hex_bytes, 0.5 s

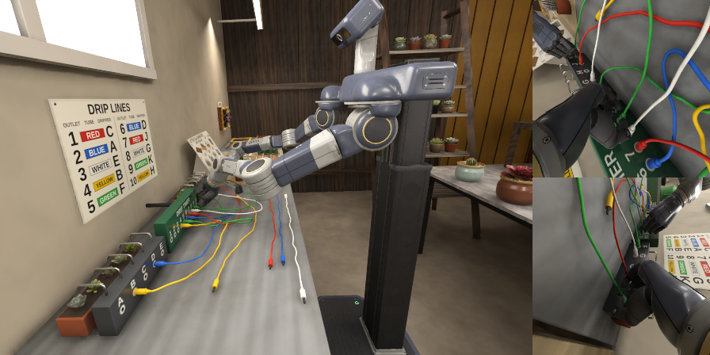R -290 421 1262, -67 74 0, -2 -1 -100, 9, tips 17 30 107, 18 64 108, 7 43 74, -10 40 66, -21 39 59. L -292 416 953, -67 71 -22, -1 -31 -95, 9, tips 17 -30 107, 18 -64 108, 6 -44 74, -10 -40 66, -22 -40 59. Base. Camera 458, -1 30 95, 100 4 0

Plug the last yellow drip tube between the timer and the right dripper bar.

7D88795A3932808959E82800800800800800800800800800800800800800800800907BBC6296BE86A5CBE71800800800800800800800800800800800800800800800800800800
